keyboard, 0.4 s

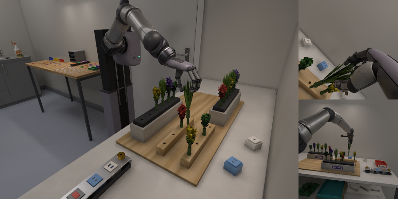R 129 198 528, 19 97 -15, 77 -25 -59, 39, tips 13 11 105, 18 62 105, 3 63 105, -11 57 102. Base. Camera 453, -1 41 91, 100 3 0

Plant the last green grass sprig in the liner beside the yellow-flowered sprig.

> a68 r29 w56 x3
